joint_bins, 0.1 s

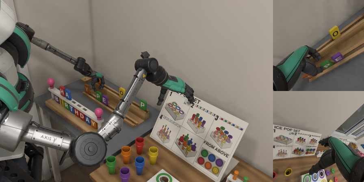R joints 60 15 -43 84 24 -83 44, 622 -51 402, 13 11 -99, 99 -4 12, 96, tips 15 -12 123, 21 106 124, 4 106 125, -13 107 122, -28 104 102. L joints 4 80 -41 85 39 -28 66, 395 569 102, -1 0 -100, -86 -51 1, 26, tips 15 -26 125, 24 -67 126, 6 -66 126, -10 -40 66, -21 -39 60. Torso joints 438. Base. Camera 253 -845 993, 22 81 -54, 97 -25 2

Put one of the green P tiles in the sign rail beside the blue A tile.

128 128 128 128 128 128 128 255 128 128 128 128 128 128 128 128 128 128 128 128 128 128 128 129 124 128 125 126 128 127 67 128 128 128 128 128 128 128 128 128 128 128 128 128 128 128 128 128 128 128
